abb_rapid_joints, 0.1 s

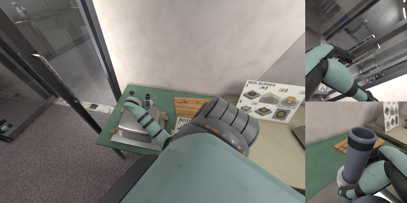R joints 9 -2 1 106 -1 -136 172, 388 -365 227, 44 -32 -84, -60 -80 0, 44, tips 15 10 105, 18 67 105, 4 67 105. L joints 14 26 -4 129 51 -57 124, 481 150 502, 43 -90 10, -88 -39 27, 81, tips 13 10 103, 18 -89 104, 3 -89 105. Torso joints 395. Base. Head -46 49. Camera 55 -56 783, 45 -47 -76, -72 -70 1
T_ROB_R: MoveAbsJ [8.5,-1.6,0.9,106.3,-0.9,-136.5,172.1], vmax, fine, tool0;
T_ROB_R: g_MoveTo 44.3;
T_ROB_R: Set_thumb [15.2,10.1,104.7];
T_ROB_R: Set_index [18.3,66.7,105.1];
T_ROB_R: Set_middle [3.8,67.3,105.1];
T_ROB_L: MoveAbsJ [14.0,26.5,-4.1,128.8,50.7,-56.6,123.5], vmax, fine, tool0;
T_ROB_L: g_MoveTo 80.6;
T_ROB_L: Set_thumb [12.7,10.3,103.3];
T_ROB_L: Set_index [17.8,-89.0,104.3];
T_ROB_L: Set_middle [3.4,-89.5,105.3];
Set_torso [394.5];
Set_base [0.0,0.0,0.0];
Set_head [-46.0,48.8];

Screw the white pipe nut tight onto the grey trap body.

T_ROB_R: MoveAbsJ [8.3,-1.6,0.5,106.7,-1.0,-136.4,172.1], vmax, fine, tool0;
T_ROB_R: g_MoveTo 44.1;
T_ROB_R: Set_thumb [14.7,9.5,104.7];
T_ROB_R: Set_index [18.9,67.3,105.1];
T_ROB_R: Set_middle [3.8,68.2,105.1];
T_ROB_L: MoveAbsJ [13.9,26.5,-4.0,128.9,50.7,-56.7,123.6], vmax, fine, tool0;
Set_base [0.0,0.1,0.0];
Set_head [-45.9,48.8];
